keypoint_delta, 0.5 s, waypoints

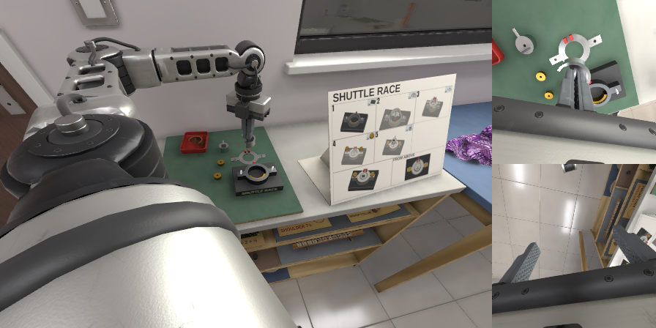R 299 78 -24, 0 100 0, -57 0 82, 110. L 6 332 466, 0 100 0, 88 0 -48, 3. Base. Head 55 45. Camera 450, 0 70 71, 100 0 0

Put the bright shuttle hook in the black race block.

R500500500 L514500443495500521504500481 B500500499
